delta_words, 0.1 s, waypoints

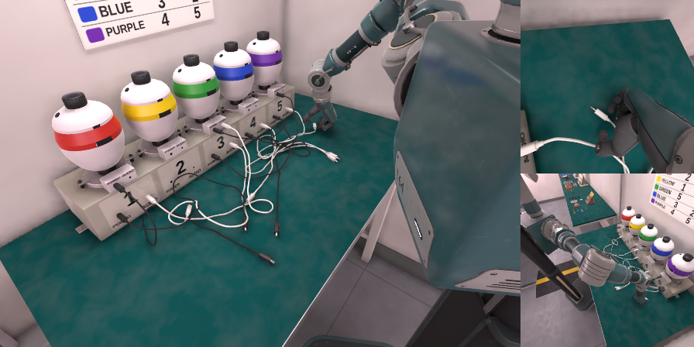R 178 529 923, -46 87 15, 89 46 7, 22, tips 17 19 107, 18 69 105, 6 44 69, -10 41 60, -22 40 54. Base. Camera 538, -2 62 78, 100 3 0

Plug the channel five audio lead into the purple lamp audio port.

R right 1 down 4 near 1 tipaway 0 open 7t499500499i495517501m500500505r500499506l501499505 B500500499
